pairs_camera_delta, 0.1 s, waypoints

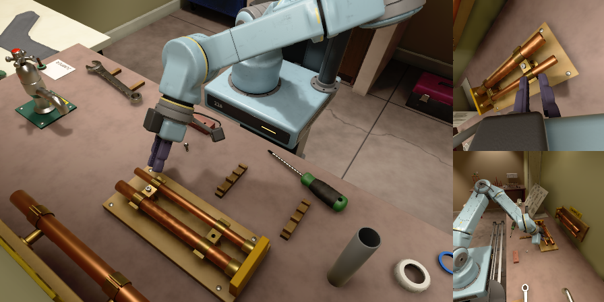R -126 24 570, -34 93 16, -52 -33 79, 16. Camera 530, 3 -66 -75

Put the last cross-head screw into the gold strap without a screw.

position x=+2 y=-8 z=+13 rotation rx=-1.9 ry=+12.5 rz=-1.6
